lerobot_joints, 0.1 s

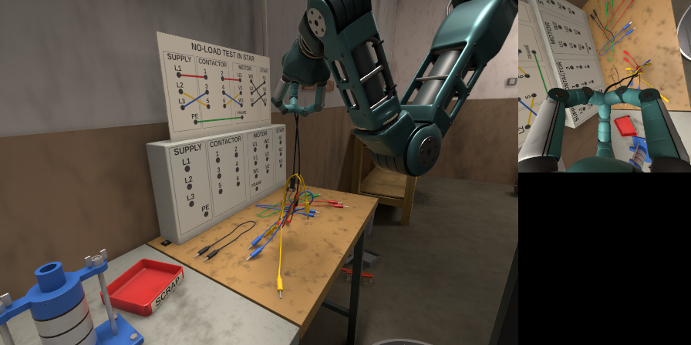R joints -58 27 122 -99 -109 -140, 405 158 363, 47 -41 -78, -43 67 -61, 0, tips 0 -7 136, 6 3 136, -6 4 136. Torso joints 707. Base. Camera 147 667 381, 55 -79 -27, -82 -57 -4
{"j1.pos": -58.1, "j2.pos": 27.3, "j3.pos": 121.5, "j4.pos": -98.9, "j5.pos": -109.4, "j6.pos": -140.3, "grip.pos": 0, "thumb_x.pos": 0.0, "thumb_y.pos": -6.5, "thumb_z.pos": 136.2, "index_x.pos": 5.7, "index_y.pos": 3.3, "index_z.pos": 136.2, "middle_x.pos": -6.4, "middle_y.pos": 3.7, "middle_z.pos": 135.8, "t1.pos": 707.1, "forward.pos": 0.0, "left.pos": 0.0, "turn_left.pos": 0.0}

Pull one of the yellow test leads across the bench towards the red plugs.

{"j1.pos": -58.2, "j2.pos": 27.3, "j3.pos": 121.5, "j4.pos": -98.9, "j5.pos": -109.4, "j6.pos": -140.3, "grip.pos": 0, "thumb_x.pos": 0.0, "thumb_y.pos": 3.3, "thumb_z.pos": 128.4, "index_x.pos": -7.5, "index_y.pos": -4.3, "index_z.pos": 124.8, "middle_x.pos": 5.4, "middle_y.pos": -3.0, "middle_z.pos": 125.3, "t1.pos": 707.2, "forward.pos": 0.0, "left.pos": 0.0, "turn_left.pos": 0.0}
